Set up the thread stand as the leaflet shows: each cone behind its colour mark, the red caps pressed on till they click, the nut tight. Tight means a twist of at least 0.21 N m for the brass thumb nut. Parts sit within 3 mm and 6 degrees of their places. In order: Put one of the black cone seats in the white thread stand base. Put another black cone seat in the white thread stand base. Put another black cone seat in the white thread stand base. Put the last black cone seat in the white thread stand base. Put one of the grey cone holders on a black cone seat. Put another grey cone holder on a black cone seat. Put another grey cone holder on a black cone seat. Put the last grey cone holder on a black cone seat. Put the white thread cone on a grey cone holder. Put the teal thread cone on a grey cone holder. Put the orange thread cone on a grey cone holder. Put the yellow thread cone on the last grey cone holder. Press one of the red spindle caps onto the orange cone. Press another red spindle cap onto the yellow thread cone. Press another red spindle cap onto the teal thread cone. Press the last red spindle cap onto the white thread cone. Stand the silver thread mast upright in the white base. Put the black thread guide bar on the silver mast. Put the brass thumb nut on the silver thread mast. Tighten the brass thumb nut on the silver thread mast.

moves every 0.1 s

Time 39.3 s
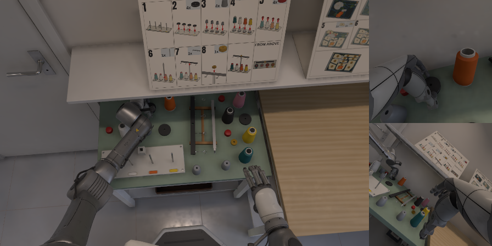C565 R551734298495584555478446581104t509490633i525612635m507613635r489613631e593699171 L456785400534594508525500403029t514481626i516419624m507453575r489456567e425709290

hold
Lt500498501
L500501498t500498501
L500500498i501502500
L500499499
L500497499
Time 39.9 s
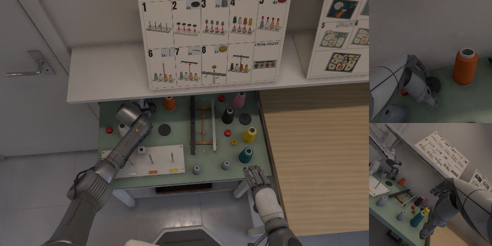C565 R551734298495584555478446581104t509490633i525612635m507613635r489613631e593699171 L456785400533594508525500403028t514480626i517419624m507453574r489456566e425709290

L500495499t500498499i500504499e495498500
L499492498t500496497i500506498
L498486496t500495496i500507498r500500499
L498481492t500493497i501507498m500500499
L496475482t500492498i501508498m500500498r500499498
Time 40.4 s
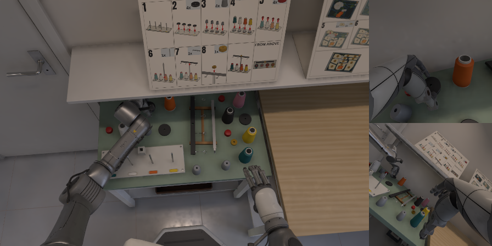C565 R551734298495584555478446581104t509490633i525612635m507613635r489613631e592699170 L456778397533594509525500403029t514482624i517420624m507453574r489456565e420710287

L493471472t500491498i501509497m500500497
L491471464t501490498i502510497r500499498
L490473459t501489498i502511497m500499498
L490475456t501488497m500499498r500500498e468506467
L491476456t501487497i502512496
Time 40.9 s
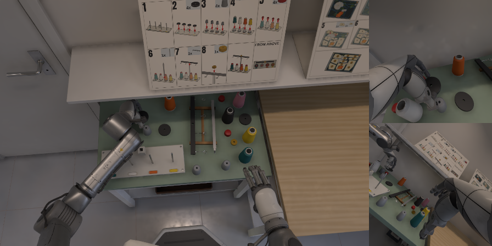C565 R551734298495584555478446581104t509490633i525612635m507613635r489613631e592699170 L450763376533594510526501403030t514482624i517420624m507452570r489454562e403716269

L491477456t501487497i502513496m500500498r500499498
L491478455t501487498
L491478454t501487498
L491479454t501487497
L491481454499501500500t501487497r500500499e477496467
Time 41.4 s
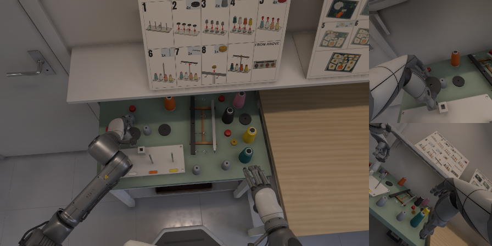C565 R551734298495584555478446581104t509490633i525612635m507613635r489613631e593699171 L445751352533594510526501403029t514482624i517420624m507452568r489453561e391718249

L491483454t501487497m500499499e478494466
L492488456t501487497e482495465
L492493460t501487497
L495502472t501487497
L497508484t501487497
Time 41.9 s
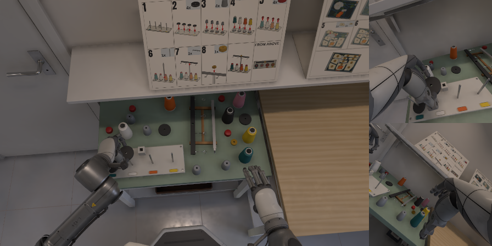C565 R550733297495584555478446581104t509490633i525612635m507613635r489613631e593699171 L441748333533594509525501403030t514482624i517420624m507451568r489453560e382716232

L499507493t501487497i501513495
Lt501487497
Lt501487498
Lt501487498
Lt501487498
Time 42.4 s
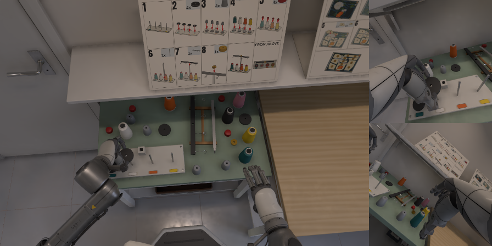C565 R550734298495584555478446581104t509490633i525612635m507613635r489613631e593699171 L441749332533594509525500403030t514482624i517420623m507451568r489453560e382716230

Lt501486497
L500500499t501486497
L500504500499500500500t501486497
L501508501498500500500t501486497
L501509501498500500500t501486497
L500508500t501486497
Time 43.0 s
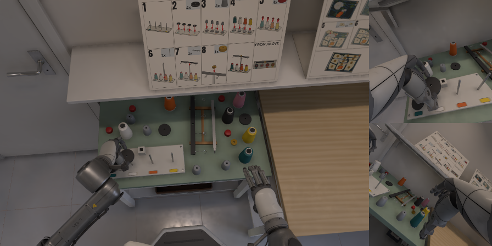C565 R550734298495584555478446581104t509490633i525612635m507613635r489613631e593699171 L441752332533594506525498403030t514482624i517420623m507451568r489453560e383716230

Lt501486497
Lt501486498
Lt501486498
Lt501486498
L500501499t501487497
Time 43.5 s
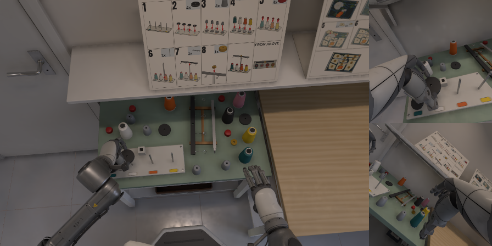C565 R551734298495584555478446581104t509490633i525612635m507613635r489613631e593699171 L441753332533594506525498403030t514482624i517420623m507451568r489453560e383716230

L500508499t501487497
L500516499t501487497
L500525499t501487498
L500533499t501487498
L500536499t501487498e510506494
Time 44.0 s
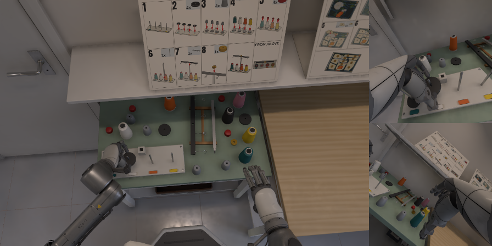C565 R551734298495584555478446581104t509490633i525612635m507613635r489613631e593699171 L441764332533594506525497403030t514482624i517420623m507451568r489453560e386719228

L500536499t501487497e510505496
L500531499t501487497
L500525499t501487497
L501518499t501487497
L500512499t501490498i502510497
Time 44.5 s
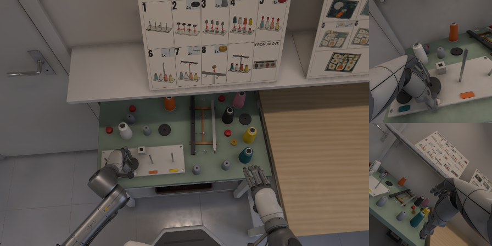C565 R551734298495584555478446581104t509490633i525612635m507613635r489613631e593699171 L441780332533594506525497403030t514482624i517420623m507451568r489453560e391721226

Lt500497499i500504499
L500499499t500500501i500499500
L500497499t500501501
L500496499t500501502i500499500
Lt499504503i499495503m500501503r500501503
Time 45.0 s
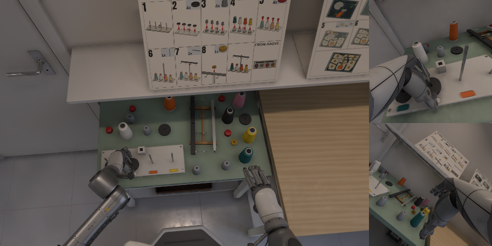C565 R551734298495584555478446581104t509490633i525612635m507613635r489613631e593699171 L441781332533594506525498403031t514483625i517419623m507451568r489453560e392721226

Lt499505504i500492506m500501506r500502506
Lt499505502m500501506r500503507
Lt500501500i500497503m500500507r500502507
Lt500501500m500500506r500501505
Lt500500499m500501505
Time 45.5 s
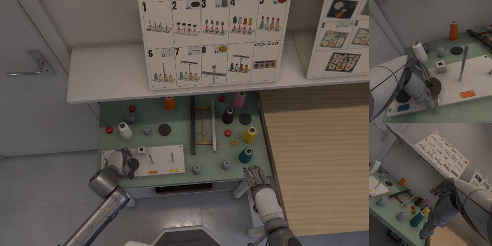C565 R551734298495584555478446581104t509490633i525612635m507613635r489613631e593699171 L441780332533594506525498403039t513487628i516411629m507452576r489457569e392721226

Lr500500502
hold
Lm500500501
L501500500
hold
L500499500
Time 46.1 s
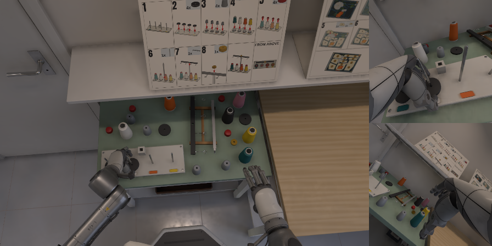C565 R551734298495584555478446581104t509490633i525612635m507613635r489613631e593699171 L441780332533594506525498403039t513487628i516411630m507453580r489457571e392721226

hold
hold
L500489499
L500477499
L501463500
L501454500t499501502i500498501e483490508
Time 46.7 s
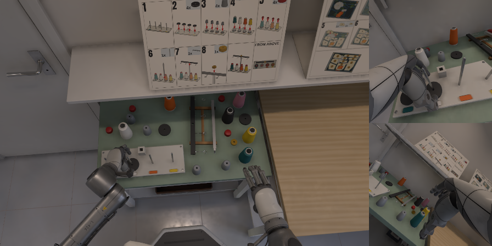C565 R551734298495584555478446581104t509490633i525612635m507613635r489613631e593699171 L441771332533594507525498403039t513487628i516411630m507453580r489457571e389720226

L501457500500501500500i500498502e483490510
L503466502500502500500e487492513
L511478512500507500500e492494523
L520489523500512499500e496494535
L529499534500515499500e501494547
